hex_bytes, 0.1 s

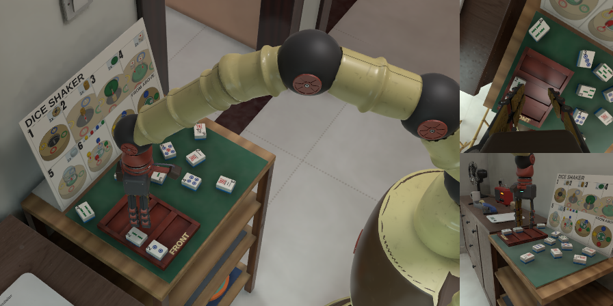R -149 1320 838, 0 100 -1, 7 0 100, 54. Camera 1396, 3 79 61, 100 -4 0

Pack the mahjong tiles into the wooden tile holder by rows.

87188280380180F9FC96D
